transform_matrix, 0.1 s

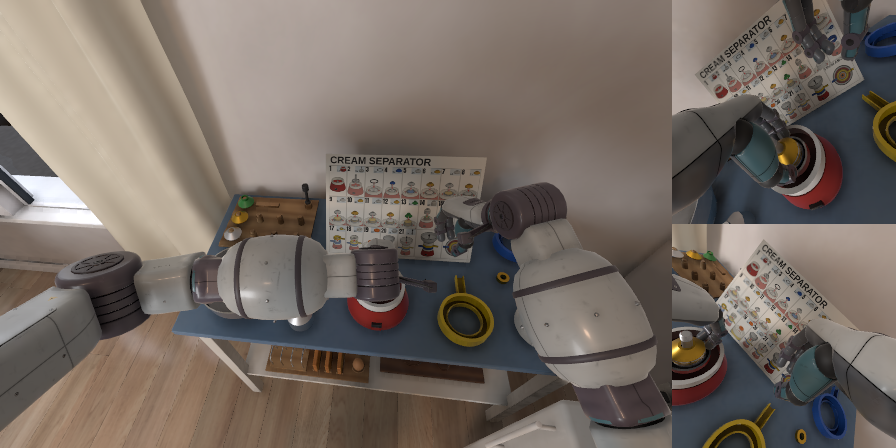R 586 -497 187, 0 0 -100, 99 16 0, 26, tips 21 35 153, 34 82 154, 9 81 154. L 546 -323 117, 1 1 -100, -99 17 -1, 50, tips 22 -22 153, 34 -93 154, 9 -93 154. Base. Camera 147 -222 810, 65 -1 -76, -8 -99 -6
right matrix: -0.158 0.987 -0.005 0.586 0.987 0.158 -0.001 -0.497 0.000 -0.005 -1.000 0.187; gripper: 0.026; thumb: 0.021 0.035 0.153; index: 0.034 0.082 0.154; middle: 0.009 0.081 0.154
left matrix: -0.171 -0.985 0.014 0.546 -0.985 0.171 0.013 -0.323 -0.015 -0.011 -1.000 0.117; gripper: 0.050; thumb: 0.022 -0.022 0.153; index: 0.034 -0.093 0.154; middle: 0.009 -0.093 0.154
base: 0.000 0.000 0.000

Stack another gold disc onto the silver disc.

right matrix: -0.158 0.987 -0.005 0.586 0.987 0.158 -0.001 -0.497 0.000 -0.005 -1.000 0.186; gripper: 0.027; thumb: 0.021 0.034 0.153; index: 0.033 0.082 0.154; middle: 0.009 0.082 0.155
left matrix: -0.171 -0.985 0.014 0.546 -0.985 0.171 0.013 -0.323 -0.015 -0.012 -1.000 0.117; gripper: 0.049; middle: 0.009 -0.092 0.154
